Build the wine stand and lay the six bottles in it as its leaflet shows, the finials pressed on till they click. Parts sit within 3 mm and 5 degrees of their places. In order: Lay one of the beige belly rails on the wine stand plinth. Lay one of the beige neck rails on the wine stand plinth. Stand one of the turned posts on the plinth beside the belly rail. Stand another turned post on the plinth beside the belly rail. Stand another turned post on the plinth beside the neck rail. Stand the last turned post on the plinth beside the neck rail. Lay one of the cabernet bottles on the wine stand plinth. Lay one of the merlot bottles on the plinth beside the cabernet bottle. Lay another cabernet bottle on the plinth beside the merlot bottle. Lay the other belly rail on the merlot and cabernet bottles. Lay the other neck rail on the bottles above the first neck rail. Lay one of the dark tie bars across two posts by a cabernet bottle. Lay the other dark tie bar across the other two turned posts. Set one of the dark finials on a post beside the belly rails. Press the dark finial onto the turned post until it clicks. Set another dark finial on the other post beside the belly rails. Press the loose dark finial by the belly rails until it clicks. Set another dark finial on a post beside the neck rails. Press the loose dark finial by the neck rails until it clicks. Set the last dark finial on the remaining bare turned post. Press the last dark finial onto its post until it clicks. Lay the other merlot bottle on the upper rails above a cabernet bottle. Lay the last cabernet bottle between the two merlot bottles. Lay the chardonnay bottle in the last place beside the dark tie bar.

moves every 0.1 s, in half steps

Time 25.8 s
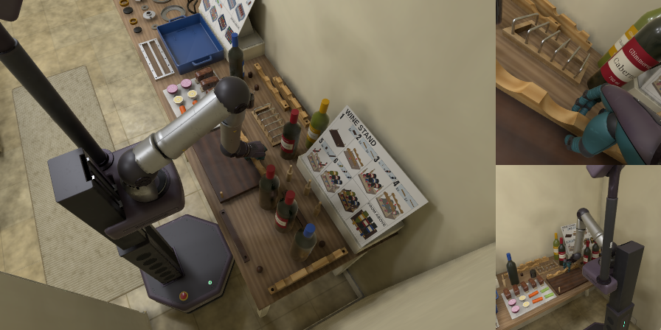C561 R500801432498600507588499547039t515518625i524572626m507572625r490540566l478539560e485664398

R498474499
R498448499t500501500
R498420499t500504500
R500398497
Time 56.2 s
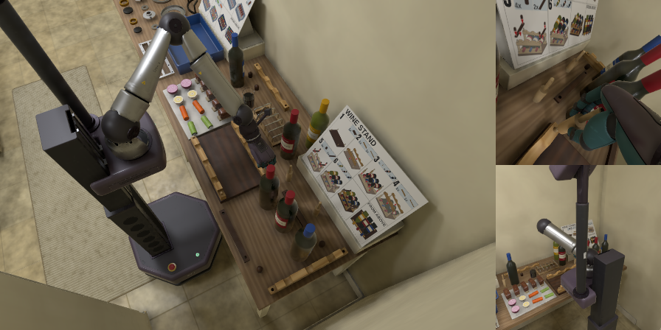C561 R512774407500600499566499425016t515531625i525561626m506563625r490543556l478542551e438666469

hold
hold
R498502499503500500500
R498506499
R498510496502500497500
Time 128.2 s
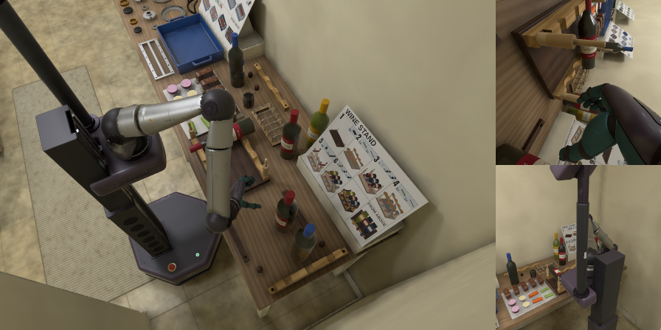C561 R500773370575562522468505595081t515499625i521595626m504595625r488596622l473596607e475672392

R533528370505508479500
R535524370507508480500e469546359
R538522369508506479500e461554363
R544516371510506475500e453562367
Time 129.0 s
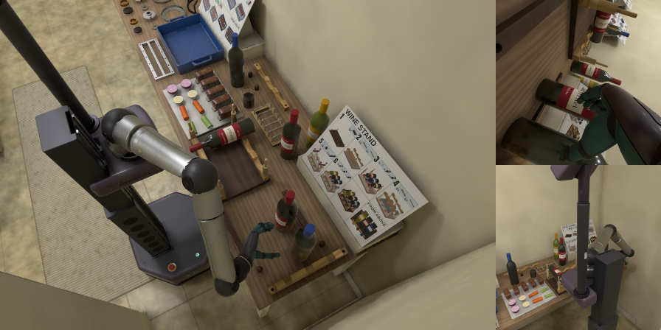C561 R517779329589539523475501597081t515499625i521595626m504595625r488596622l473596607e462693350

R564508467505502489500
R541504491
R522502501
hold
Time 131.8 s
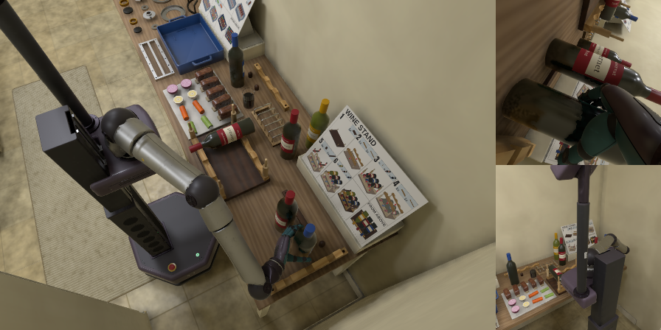C561 R543783329591535522477500597095t515492624i521601626m504602625r488602622l472602604e462710348

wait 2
Rt500507501i500498500m500495500r500496500l500499501
Ri500498500
Rt500506500m500495500r500496500l501498501
Rt500504500m500495500r500496500l501496502
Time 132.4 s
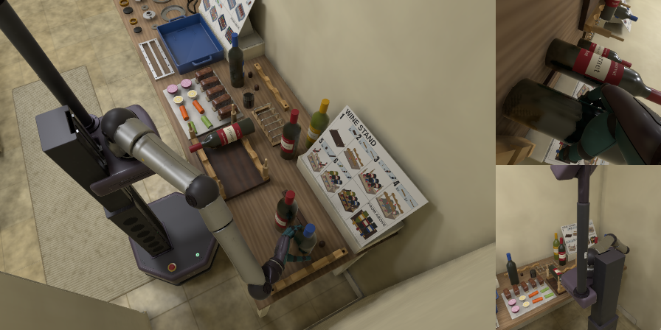C561 R543783329591535522477500597083t515499625i521596627m504597625r488598622l472600605e462710348

Rt500503500i500508498m500495500r500496500l500496502
Rt500504500m500495500r500496500l500496502
Rt500504500m500495500r500496500l499500500
Rt500504500m500495500r500496500l500501500
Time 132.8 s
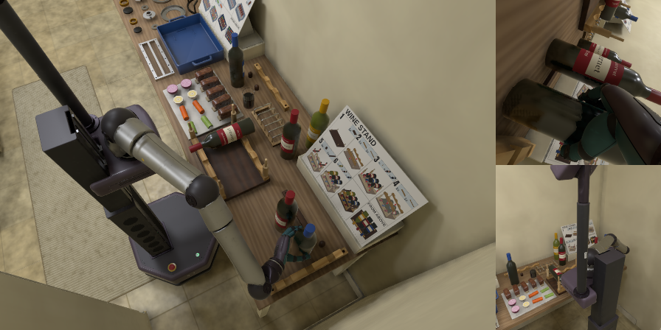C561 R543783329591534522477500597078t515503625i521603625m504590625r488593622l472596606e462710348

Rt500504500m500495500r500496500
Rt500504500m500495500r500496500
Rt500504500m500495500r500496500l500501499
Rt500505500i500497501m500498500r500501500l500502499
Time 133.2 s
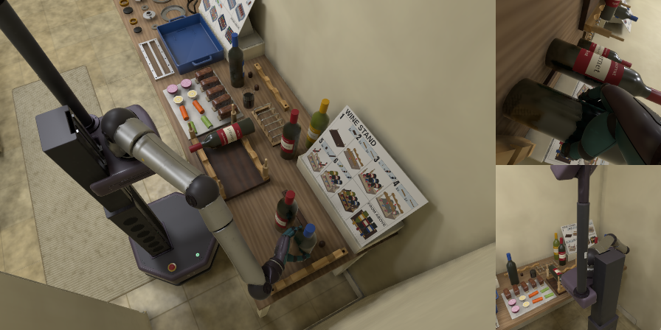C561 R543783329591534522477500597073t515506625i521603625m504586625r488588622l472597606e462710348

Rt501522498i500488503m500494499l500501500
Rt502538493i500480504m500490498l500493503
Rt503542491i499480503m500487498l500499500
Rt503542489i499483501m501483497r500498500l500497501
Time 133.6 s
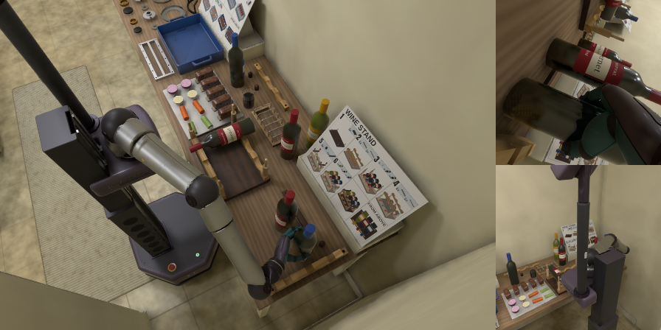C561 R543783329591534522477500597065t515509625i521593628m504585625r488590622l472597606e462709348

Ri500485501m501485497l500497501
Rt503543488
Ri500490500
hold
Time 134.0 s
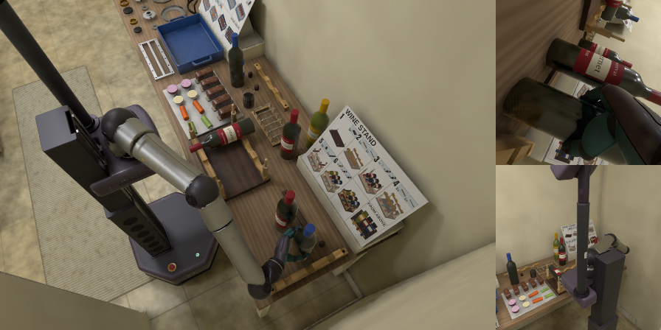C561 R543783329591534522477501597062t516510625i521589628m504585625r488588622l473597606e462709348

hold
R497482500
R497460500502500501500
R498428503
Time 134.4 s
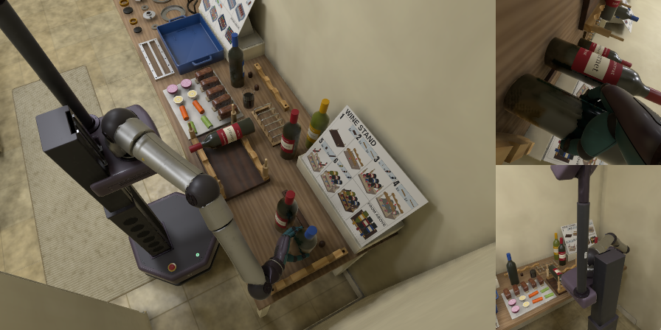C561 R543781329591535522477501597062t523512624i521591627m505586625r488588622l473594607e462708348

R496398505t498542489i499489501m500484497l499497502e513416519
R496368505t491540489i499486502m500483497l499498501e513398527
R494354505498498499500
R492346507497498498500t490539489i500483501l501497501
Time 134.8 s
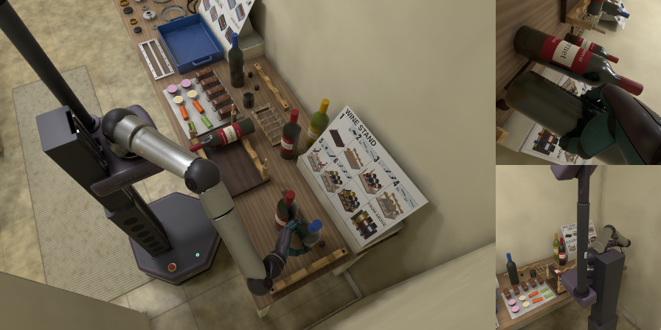C561 R543761330591534522476501597063t523512625i521594627m505587625r488588622l472594608e464692352

R490344510495496496500t490539489l501500500
R487346515494496495500
R484348518492496494500t491540489i500486502l501500500e487398538
R482350524490494493500e480398545
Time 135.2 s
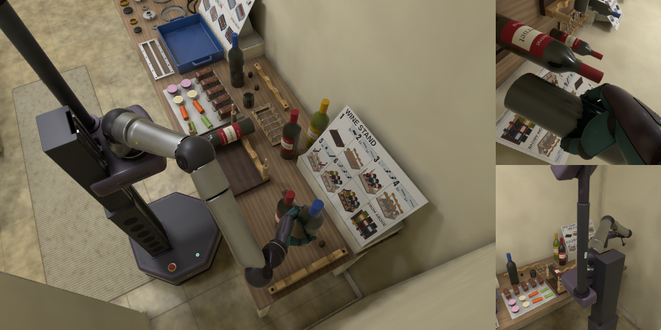C561 R541736332592533522475505597063t520512625i522594628m505587625r488588622l474596607e462673358

R479352529487494491500t491540489i500485501l501500500e476400547
R475354538485492487500e470400552
R469358546482490484500
R460368558475486480500l500499500
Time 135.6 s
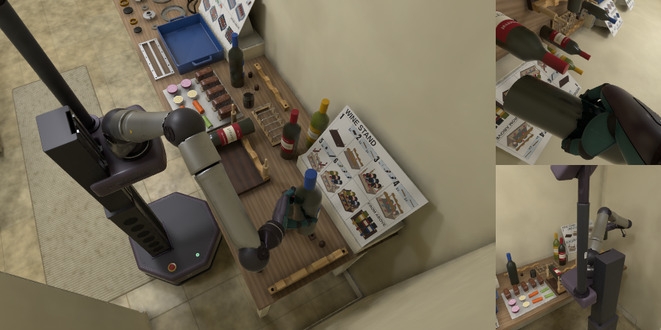C561 R538713338593528524471516594062t518512625i522591628m505587625r488588622l474597606e457656367

R455380569469484478500
R451402578466482475500
R448422581464482474500
R448444581463478476500
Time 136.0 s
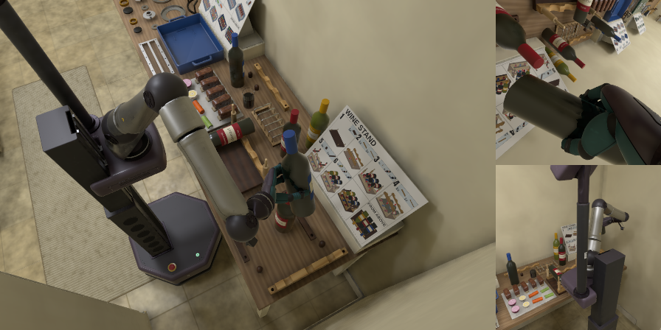C561 R530698351594519528466538586062t518512625i522591628m505587625r488588622l474597606e449640379

R449458579463476476500e451442571
R451472578464474478500
R451482578463474480500
R452490576463472483500
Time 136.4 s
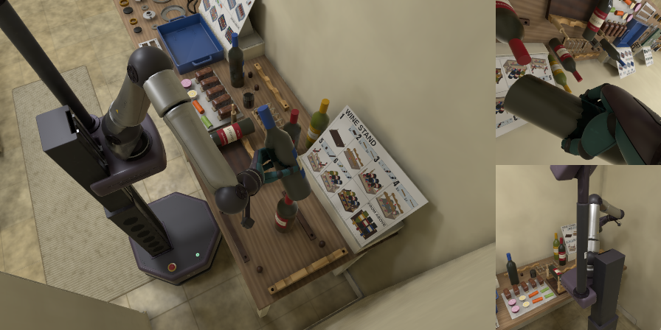C561 R523694364591515538461560570062t518512625i522591628m505587625r488588622l474597606e440631390

R453498575463470483500
R454504573462470485500
R457510573463470486500
R457514573462470487500t492540489i500487501l499498501
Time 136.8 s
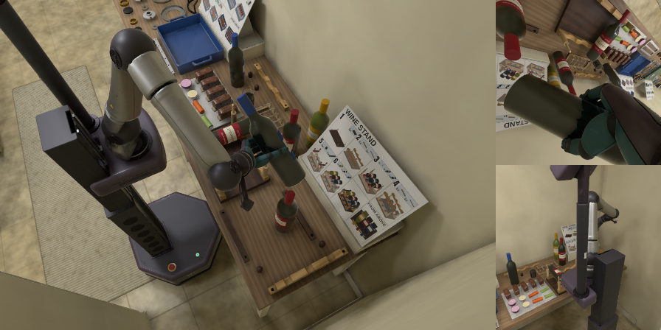C561 R516696376585516550458577548062t518512625i522591627m505587625r488588622l474598606e431625398

R455518571462468487500
R457522570461468489500
R458524568463468490500
R461528568463468490500
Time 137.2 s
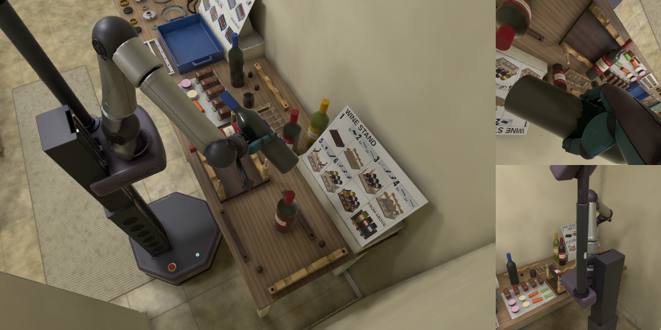C561 R509701388577522560457587522062t516513625i522592627m504588625r488588622l473599605e421621403

R461530568463468490500t493538489i500485502m501480497r500499500l500498501
R461534568461468492500r500494500
R460534565461468492500
R461536563461468492500i500482501l499499501
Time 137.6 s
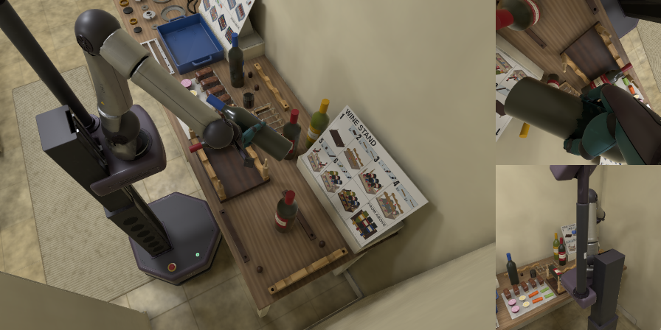C561 R502707400566532568460592495064t514513625i522594627m505588626r488588622l473600605e412619405

R462536562463468490500
R465540561463468490500
R466542560464468491500t497538489i500486501
R466544560464468491500
